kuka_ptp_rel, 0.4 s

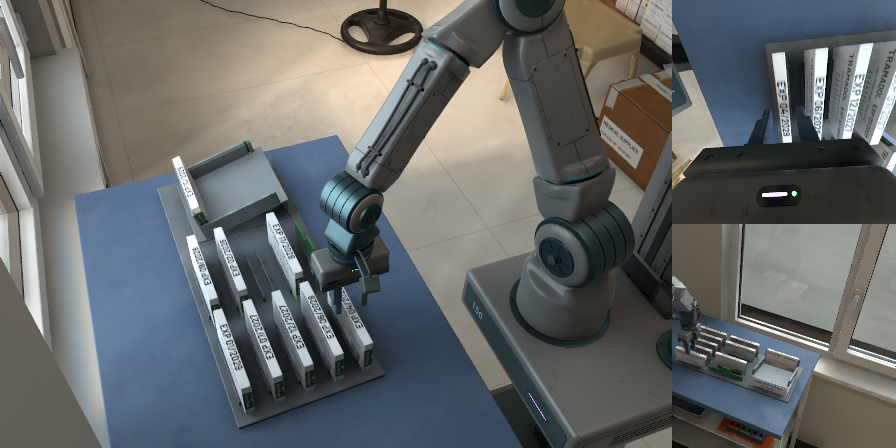R joints -104 -28 -109 131 -39 46 109, 401 -98 98, 0 -1 -100, 100 5 0, 34. Torso joints 524. Base. Camera 648 541 976, -23 -66 -71, -94 34 0

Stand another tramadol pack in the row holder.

PTP_REL {A1 -2.88, A2 -1.33, A3 -3.19, A4 0.74, A5 -2.68, A6 -1.93, A7 2.35}
